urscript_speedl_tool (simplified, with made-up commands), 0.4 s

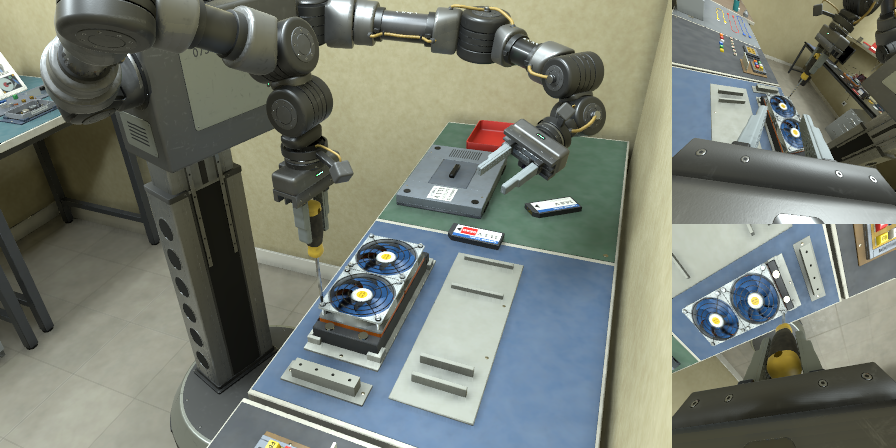R -71 491 756, 0 100 0, -60 0 -80, 33. L 247 481 872, -82 27 -51, -57 -28 77, 46. Base. Camera 717, -4 54 84, 100 7 0

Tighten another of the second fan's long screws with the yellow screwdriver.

right: speedl(in_tool([0.001, -0.001, 0.013, 0.00, 0.00, -1.00]), a=5)
right: rq_move(254)
left: speedl(in_tool([0.000, 0.000, 0.000, 0.00, 0.00, 0.00]), a=5)
left: rq_move(147)
set_base([0.000, 0.000, 0.000])
